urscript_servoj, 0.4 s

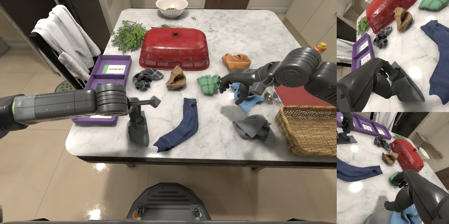R joints 73 67 -71 117 72 -57 16, 464 -232 132, 0 0 -100, 82 57 0, 57, tips 15 11 124, 21 82 125, 4 83 125, -13 83 122, -27 85 109. L joints 74 43 -85 127 46 -89 85, 395 122 64, -19 -1 -98, -98 -4 19, 40, tips 15 -20 124, 21 -75 125, 4 -75 125, -12 -73 122, -28 -75 110. Torso joints 246. Base. Head 0 52. Camera 107 -1 562, 55 0 -84, 0 -100 0
servoj([1.2720, 1.1688, -1.2368, 2.0476, 1.2593, -0.9952, 0.2867]) # right
rq_move(105) # right
set_thumb([0.015, 0.011, 0.124]) # right
set_index([0.021, 0.082, 0.125]) # right
set_middle([0.004, 0.083, 0.125]) # right
set_ring([-0.013, 0.083, 0.122]) # right
set_little([-0.027, 0.085, 0.109]) # right
servoj([1.2851, 0.7589, -1.4828, 2.2106, 0.8097, -1.5452, 1.4771]) # left
rq_move(149) # left
set_thumb([0.015, -0.020, 0.124]) # left
set_index([0.021, -0.075, 0.125]) # left
set_middle([0.004, -0.075, 0.125]) # left
set_ring([-0.012, -0.073, 0.122]) # left
set_little([-0.028, -0.075, 0.110]) # left
set_torso([0.246])
set_base([0.000, 0.000, 0.0000])
set_head([0.0008, 0.9063])

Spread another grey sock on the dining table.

rq_move(106) # right
set_ring([-0.012, 0.083, 0.122]) # right
set_little([-0.028, 0.084, 0.109]) # right
servoj([1.2377, 0.7655, -1.5218, 2.2363, 0.7074, -1.5349, 1.5075]) # left
rq_move(179) # left
set_thumb([0.015, -0.025, 0.124]) # left
set_index([0.021, -0.070, 0.125]) # left
set_middle([0.004, -0.068, 0.125]) # left
set_ring([-0.012, -0.066, 0.122]) # left
set_little([-0.028, -0.070, 0.110]) # left
set_head([-0.0015, 0.9043])
